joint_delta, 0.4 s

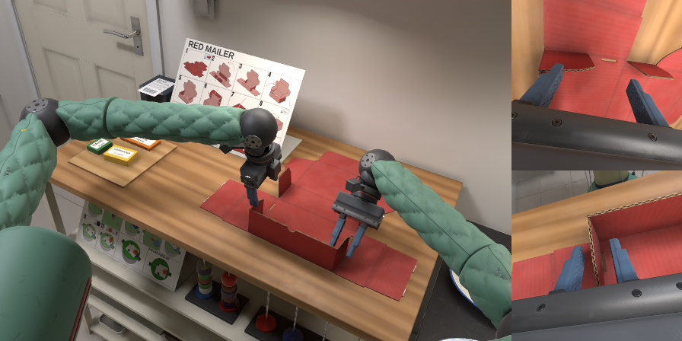R joints 99 35 -100 86 138 -114 59, 729 -158 49, -76 2 -65, 2 100 0, 34. L joints 100 37 -87 108 87 -92 -19, 763 73 96, 23 0 -97, 97 -2 23, 84. Torso joints 466. Base. Camera -3 -335 817, 69 39 -61, 52 -85 4

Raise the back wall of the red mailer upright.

R563455443410435538399500 L498502500504493505506501 B500500500
